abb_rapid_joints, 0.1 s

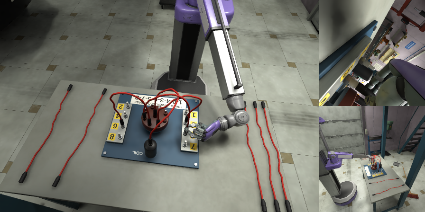R joints -17 69 303 -85 -82 24, 806 2 79, -25 -96 -14, 97 -25 -2, 7, tips 11 35 122, 22 58 122, 6 56 123, -8 29 64, -17 31 57. Torso joints 715. Base. Camera 1218 -94 823, -57 -5 -82, -13 99 2
MoveAbsJ [-17.3,69.1,303.1,-85.3,-82.2,24.2], vmax, fine, tool0;
g_MoveTo 7.1;
Set_thumb [11.0,35.0,121.5];
Set_index [22.3,58.2,122.0];
Set_middle [5.6,55.9,123.4];
Set_ring [-7.9,28.9,64.1];
Set_little [-16.8,31.2,56.5];
Set_torso [714.8];
Set_base [0.0,0.0,0.0];

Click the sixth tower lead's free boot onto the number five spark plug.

MoveAbsJ [-17.4,68.5,301.3,-84.5,-81.5,24.5], vmax, fine, tool0;
g_MoveTo 0.0;
Set_thumb [26.9,90.7,73.6];
Set_index [17.7,25.7,105.3];
Set_middle [2.6,21.7,99.2];
Set_ring [-8.7,29.4,62.9];
Set_little [-16.3,30.7,57.6];
Set_torso [713.5];
Set_base [-0.1,0.2,0.0];
